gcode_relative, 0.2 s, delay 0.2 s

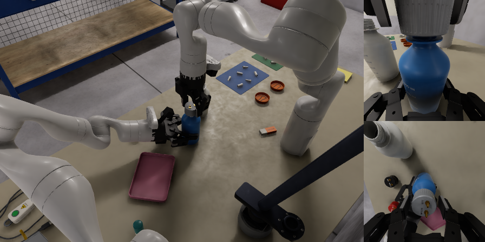R 344 -98 165, 0 0 -100, -100 9 0, 58. L 346 -95 54, -48 -84 -26, -87 50 0, 63. Camera -80 389 796, 47 -49 -74, -72 -69 0

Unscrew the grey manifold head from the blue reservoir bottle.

T1 G91 G1 X0.1 Y0.4 Z-0.4 A0.2 B0.0 C-0.4 S58.0
T2 G91 G1 X0.0 Y0.0 Z0.0 A0.0 B0.0 C0.0 S53.6
